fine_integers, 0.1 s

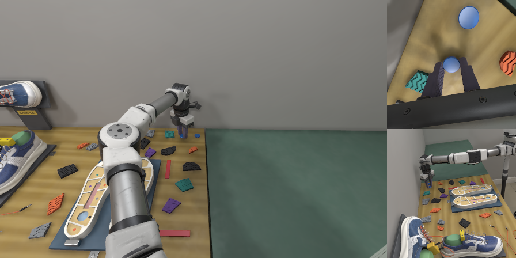R 859 -247 826, 0 0 -100, -94 -35 0, 28. Base. Camera 249 -35 1367, 72 -32 -62, -40 -91 0
85908,-24691,82574,25772,-17959,-25,2779,0,0,0

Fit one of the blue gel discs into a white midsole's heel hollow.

84592,-22471,85174,26158,-17393,-25,2491,3,4,0
